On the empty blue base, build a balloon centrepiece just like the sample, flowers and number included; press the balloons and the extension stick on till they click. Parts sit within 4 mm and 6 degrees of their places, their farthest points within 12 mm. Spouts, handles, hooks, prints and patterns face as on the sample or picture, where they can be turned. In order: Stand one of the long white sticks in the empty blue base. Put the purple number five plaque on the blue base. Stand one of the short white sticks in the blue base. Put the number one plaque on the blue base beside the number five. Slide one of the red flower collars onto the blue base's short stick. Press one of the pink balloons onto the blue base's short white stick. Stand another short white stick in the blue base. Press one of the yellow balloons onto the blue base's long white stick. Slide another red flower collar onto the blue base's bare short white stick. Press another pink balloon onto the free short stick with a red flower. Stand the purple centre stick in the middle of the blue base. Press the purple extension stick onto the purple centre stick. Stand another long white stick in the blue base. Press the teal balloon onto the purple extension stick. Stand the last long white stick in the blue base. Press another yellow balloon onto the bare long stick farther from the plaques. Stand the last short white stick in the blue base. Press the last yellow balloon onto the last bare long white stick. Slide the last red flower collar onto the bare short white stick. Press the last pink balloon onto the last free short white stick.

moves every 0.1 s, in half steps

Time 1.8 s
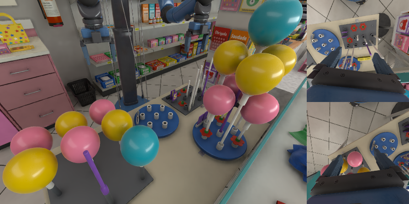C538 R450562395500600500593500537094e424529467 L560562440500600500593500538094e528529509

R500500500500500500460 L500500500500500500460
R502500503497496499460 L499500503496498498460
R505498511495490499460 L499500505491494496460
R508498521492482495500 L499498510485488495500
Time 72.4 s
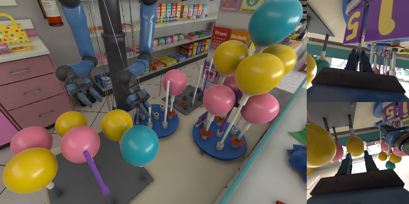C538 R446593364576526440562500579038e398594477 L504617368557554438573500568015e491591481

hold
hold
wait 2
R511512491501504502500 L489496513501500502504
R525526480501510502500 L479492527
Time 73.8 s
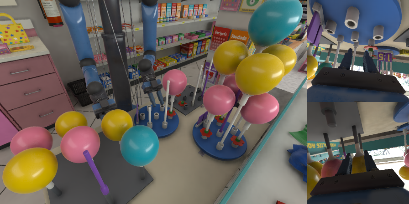C538 R467614346552532421583500555038e400595464 L515618392530563429592501539034e498595513

R512510488501506502500 L570516561510534501500
R502502496 L568518562510534501500
L568518562510536501500
L570516561510536501500
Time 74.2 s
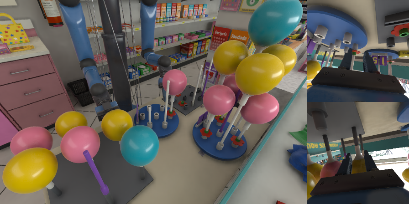C538 R469616345550532420585500553038e401595462 L531622406510569428599500514034e493594520

L571516562510534501500
L568516562509534499500
L564516559509532499500
L558516553511528498500
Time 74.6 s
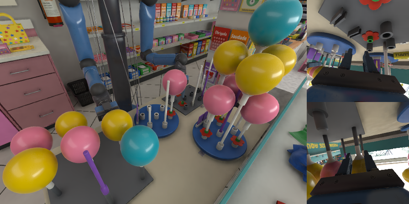C538 R469616345550533420585500553038e401595462 L544625418493573432600500491034e492595513

L546512540508522498500
L531508528506516499500
L517504516
L505502504502502499500
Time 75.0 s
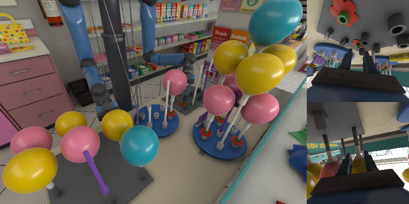C538 R469616345550533420585500553038e401595462 L553627427484576437597501476034e497595509

L500500500
hold
R502500499
R508504486
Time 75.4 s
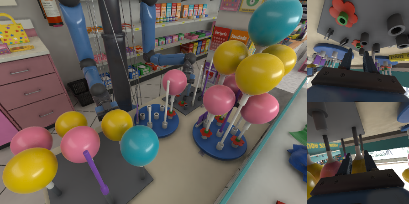C538 R469616344550533420585500553038e401595462 L553627427484576437597500475034e497595509

R515510475
R521514466
R524514462
R520512467
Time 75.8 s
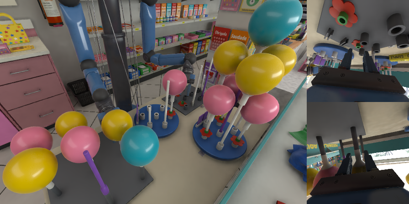C538 R474619337550532420585500553038e405594454 L553627427484576437597500476034e497595509

R514508477
R507504489
hold
hold
hold
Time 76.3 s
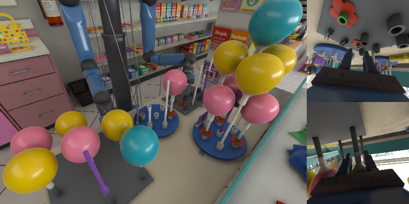C538 R475620334550533420585500553038e407593451 L553627427484576437597500476034e497595509

R500500500500500500462
hold
hold
hold
hold
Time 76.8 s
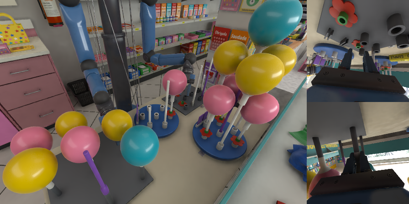C538 R475620334550533420585500553017e407593451 L553627427484576437597500476034e497595509

hold
hold
hold
R498482501
R501462502500498500500
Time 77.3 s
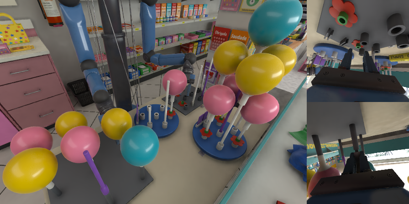C538 R475617334550533420585500553016e407593451 L553627427484576437597500476034e497595509

R509446506500492500500
R517436513500486500500
R529438520500476500500
R539446525500466500500
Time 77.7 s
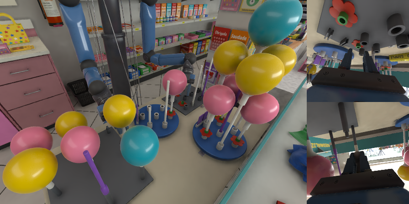C538 R480604338561533428576500565017e407593451 L553627427484576437597500476034e497595509

R543454528500464500500
R544458530499462498500
R544460530499462498500
R542460531500464500500
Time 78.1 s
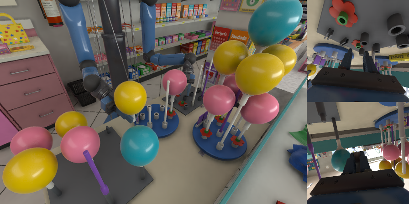C538 R489596344577532445557500582017e408592446 L553627427484576437597500476034e497595509

R540460532501464502500
R540460532502464499500
R540458532502462499500
R539458530500462500500
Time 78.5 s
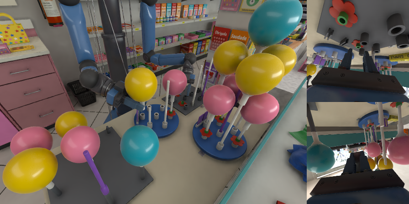C538 R499586352591532473529500596017e412589438 L553627427484576437597500476034e497595509

R538454531500464500500
R538454531500464500500
R536452532500464500500
R536452532500464500500
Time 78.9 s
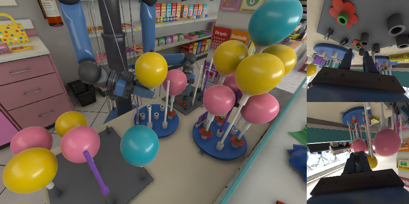C538 R507575359595532499501500600017e417584428 L553627427484576437597500476034e497595509

R536452532500464500500
R536456532500464500500
R536462532500462500500
R536472532500464500500
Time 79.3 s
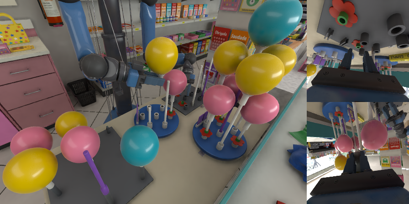C538 R514567365592532522476500597017e425576418 L553627427484576437597500476034e497595509

R534480529500468500500
R532488525501472502500
R525496518501478502500
R516500511500486500500
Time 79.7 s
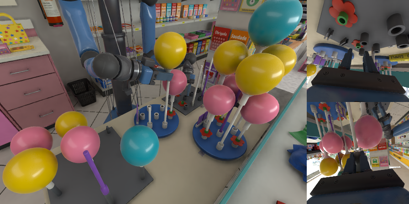C538 R522564371584533543454500589017e432568412 L553627427484576437597500476034e497595509

R509500506
R503500501500498500500
R500498500
hold
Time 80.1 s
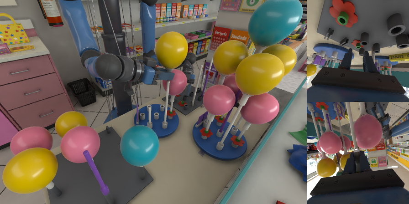C538 R522564372583533545453500588017e433566411 L553627427484576437597500476034e497595509

hold
hold
R500506500 L497510490
R498512501 L496522482
R498512501 L494528475
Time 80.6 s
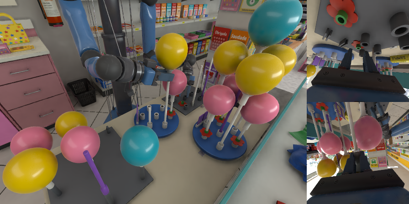C538 R522565372583533545453500588017e433567411 L553629425484576437597500475034e498595508

R499510498 L494530475
R500512500 L495526480
R500512500 L496518486
R500508500 L496508493
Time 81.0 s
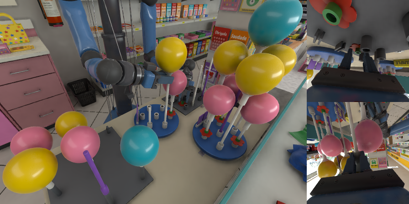C538 R522568371583533545453500588017e432567412 L551636420484576437597500475034e499595507

hold
hold
hold
R501506502
